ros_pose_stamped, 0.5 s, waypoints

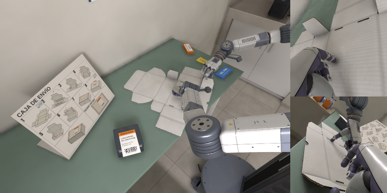R 448 -228 52, 11 40 -91, 21 89 41, 27, tips 17 18 106, 16 77 108, 6 44 74, -10 40 66, -21 39 59. L 531 -27 11, 1 -1 -100, -59 81 -2, 75, tips 14 15 121, 15 -106 123, 6 -44 74, -10 -40 66, -21 -39 60. Base. Camera 376 632 764, 34 -57 -75, -86 -52 0
right_pose: {position: {x: 0.4476, y: -0.2285, z: 0.0523}, orientation: {x: 0.115, y: 0.971, z: 0.207, w: 0.031}}
right_gripper: {position: 0.0270}
right_thumb: {thumb_x: 0.0171, thumb_y: 0.0183, thumb_z: 0.1059}
right_index: {index_x: 0.0160, index_y: 0.0770, index_z: 0.1077}
right_middle: {middle_x: 0.0063, middle_y: 0.0437, middle_z: 0.0744}
right_ring: {ring_x: -0.0096, ring_y: 0.0401, ring_z: 0.0660}
right_little: {little_x: -0.0214, little_y: 0.0391, little_z: 0.0593}
left_pose: {position: {x: 0.5307, y: -0.0273, z: 0.0112}, orientation: {x: -0.310, y: 0.951, z: -0.007, w: 0.005}}
left_gripper: {position: 0.0750}
left_thumb: {thumb_x: 0.0137, thumb_y: 0.0151, thumb_z: 0.1213}
left_index: {index_x: 0.0153, index_y: -0.1062, index_z: 0.1229}
left_middle: {middle_x: 0.0060, middle_y: -0.0435, middle_z: 0.0742}
left_ring: {ring_x: -0.0100, ring_y: -0.0400, ring_z: 0.0664}
left_little: {little_x: -0.0213, little_y: -0.0392, little_z: 0.0598}
base: {forward: 0.0000, left: 0.0000, turn_left: 0.000}

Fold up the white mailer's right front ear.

right_pose: {position: {x: 0.4438, y: -0.1705, z: 0.0574}, orientation: {x: 0.116, y: 0.973, z: 0.200, w: 0.025}}
right_gripper: {position: 0.0272}
right_thumb: {thumb_x: 0.0169, thumb_y: 0.0174, thumb_z: 0.1062}
right_index: {index_x: 0.0159, index_y: 0.0771, index_z: 0.1077}
right_middle: {middle_x: 0.0063, middle_y: 0.0431, middle_z: 0.0747}
right_ring: {ring_x: -0.0097, ring_y: 0.0401, ring_z: 0.0661}
right_little: {little_x: -0.0206, little_y: 0.0389, little_z: 0.0593}
left_pose: {position: {x: 0.5297, y: -0.0251, z: -0.0065}, orientation: {x: -0.310, y: 0.951, z: -0.009, w: 0.001}}
left_gripper: {position: 0.0599}
left_thumb: {thumb_x: 0.0187, thumb_y: 0.0071, thumb_z: 0.1233}
left_index: {index_x: 0.0172, index_y: -0.0909, index_z: 0.1272}
left_middle: {middle_x: 0.0060, middle_y: -0.0435, middle_z: 0.0741}
left_ring: {ring_x: -0.0101, ring_y: -0.0402, ring_z: 0.0667}
left_little: {little_x: -0.0211, little_y: -0.0392, little_z: 0.0598}
